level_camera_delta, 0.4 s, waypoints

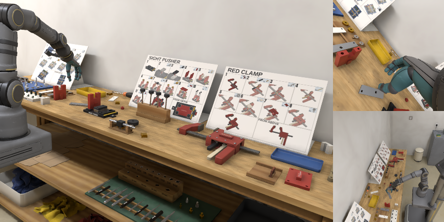R -453 287 1434, 0 100 0, 45 0 89, 34, tips 13 16 104, 20 62 106, 6 63 106. Base. Camera 422, 2 28 96, 100 -7 0

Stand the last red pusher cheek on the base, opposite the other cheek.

R453500536500445500501t500500500i500500500m500500500 B500500500
